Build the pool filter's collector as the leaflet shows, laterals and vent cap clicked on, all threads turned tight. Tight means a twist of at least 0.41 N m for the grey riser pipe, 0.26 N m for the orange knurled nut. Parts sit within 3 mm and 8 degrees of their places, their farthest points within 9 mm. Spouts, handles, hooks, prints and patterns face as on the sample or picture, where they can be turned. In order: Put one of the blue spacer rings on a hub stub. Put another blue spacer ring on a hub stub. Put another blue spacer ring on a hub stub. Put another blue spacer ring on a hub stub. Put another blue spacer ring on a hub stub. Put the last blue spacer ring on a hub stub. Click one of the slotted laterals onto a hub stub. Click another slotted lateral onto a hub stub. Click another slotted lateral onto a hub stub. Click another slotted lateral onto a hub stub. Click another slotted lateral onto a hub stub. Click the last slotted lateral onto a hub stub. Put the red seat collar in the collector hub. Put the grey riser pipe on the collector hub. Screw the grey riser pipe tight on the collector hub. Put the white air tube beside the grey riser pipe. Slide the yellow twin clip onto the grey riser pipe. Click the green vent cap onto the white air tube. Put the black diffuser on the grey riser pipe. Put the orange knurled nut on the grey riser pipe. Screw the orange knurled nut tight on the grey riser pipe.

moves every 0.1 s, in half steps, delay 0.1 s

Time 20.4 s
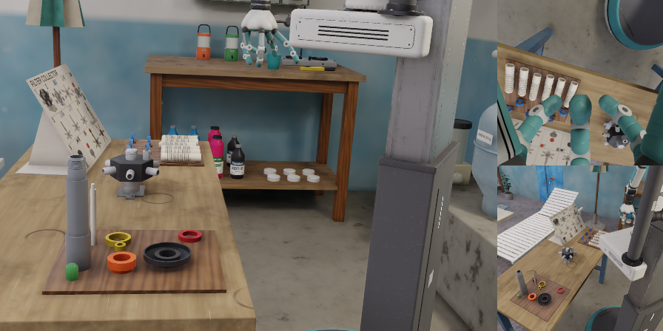C516 R512544688500600500452500412098t500381627i610464630m518525647r512484606l471491647e549401634

R503538501r500500492e496544505
R503546501r500500493e493550508
R502552499r500501494e490550510
R502550499e491550509
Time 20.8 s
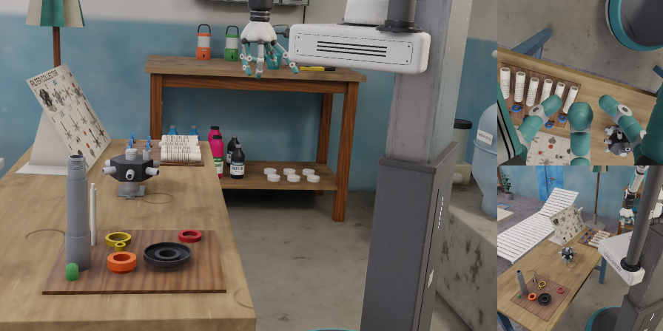C516 R512553688500600500452500412098t500381627i610464630m518525647r513483596l471491647e548409634

R504544498e494548506
R504540498e496546505
R502540499e494546506
R502538499e495544503
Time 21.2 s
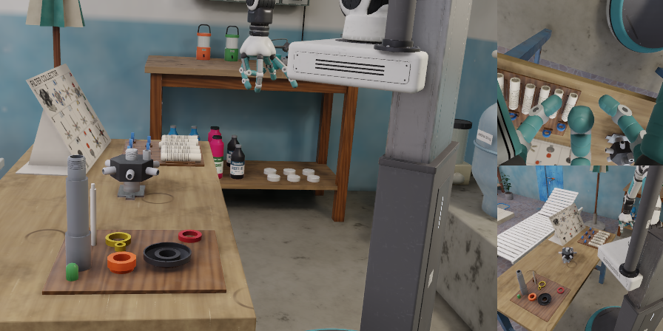C516 R512563688500600500452500412098t500381627i610464630m518525647r513483593l471491647e548419635

R502538499e495544503
R502540499e494546506
R502540499e496546505
R502542499e496546505
